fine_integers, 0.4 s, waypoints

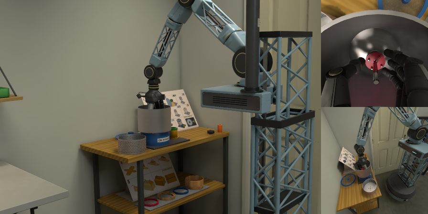R 702 -21 139, 2 -1 -100, 39 -92 2, 63, tips 0 -38 175, 30 33 178, 0 49 177, -30 34 177. Camera -914 1641 569, 68 -72 -15, -73 -68 -2
70212,-2085,13879,30655,6149,236,6321,0,-3799,17538,3034,3328,17776,0,4852,17748,-3034,3359,17734

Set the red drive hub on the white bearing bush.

70005,-1770,15053,30993,6212,63,6218,0,-3650,17562,3034,3401,17784,0,4871,17743,-3034,3341,17741
